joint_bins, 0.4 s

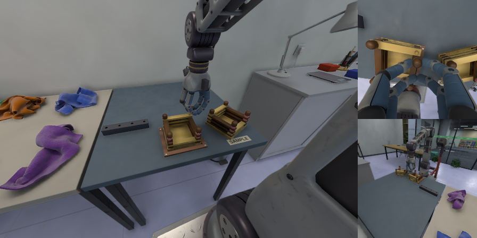R joints 5 -5 122 0 63 79, 674 -30 109, 0 0 -100, 11 -99 0, 16, tips 18 -15 147, 18 16 146, -18 6 143, -18 -7 143. Torso joints 192. Base. Head -20 39. Camera 330 161 376, 73 -27 -63, -34 -94 0

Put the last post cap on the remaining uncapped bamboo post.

126 136 130 128 118 130 2 128 128 128 128 128 128 128 128 128 128 128 128 128 128 128 128 128 128
